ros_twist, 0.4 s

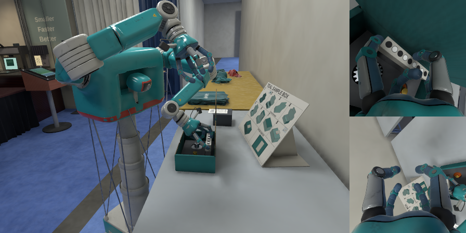R 538 -151 1212, 62 -4 -79, -52 73 -44, 45, tips 0 -29 123, 30 0 123, 0 29 123, -29 0 123. L 454 55 886, 68 33 -65, 60 26 76, 0, tips 0 22 119, 66 0 123, 0 17 79, -63 0 123. Base. Camera 866 -736 1319, -56 76 -34, 81 58 -5

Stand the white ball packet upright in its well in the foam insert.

right_twist: {linear: {x: 0.000, y: 0.000, z: 0.000}, angular: {x: 0.00, y: 0.00, z: 0.00}}
right_gripper: {position: 0.045}
right_thumb: {thumb_x: 0.000, thumb_y: 0.000, thumb_z: 0.000}
right_index: {index_x: 0.000, index_y: 0.000, index_z: 0.000}
right_middle: {middle_x: 0.000, middle_y: 0.000, middle_z: 0.000}
right_ring: {ring_x: 0.000, ring_y: 0.000, ring_z: 0.000}
left_twist: {linear: {x: 0.000, y: 0.001, z: -0.026}, angular: {x: 0.01, y: 0.00, z: 0.00}}
left_gripper: {position: 0.001}
left_thumb: {thumb_x: 0.000, thumb_y: 0.000, thumb_z: 0.000}
left_index: {index_x: 0.000, index_y: 0.000, index_z: 0.000}
left_middle: {middle_x: 0.000, middle_y: 0.000, middle_z: 0.000}
left_ring: {ring_x: 0.000, ring_y: 0.000, ring_z: 0.000}
cmd_vel: {linear: {x: 0.000, y: 0.000}, angular: {z: 0.000}}
